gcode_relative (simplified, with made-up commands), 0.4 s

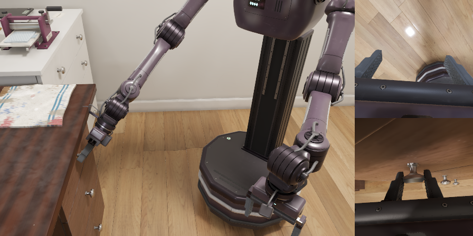R 726 -305 606, 71 -14 -69, -61 -61 -50, 34. L 593 326 676, 0 0 -100, 0 -100 0, 110. Camera 1093 452 1331, -61 -53 -58, -66 75 1

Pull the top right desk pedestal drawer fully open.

T1 G91 G1 X-8.7 Y8.4 Z-0.5 A0.0 B0.0 C0.0 S0.0
T2 G91 G1 X0.5 Y-0.3 Z-0.3
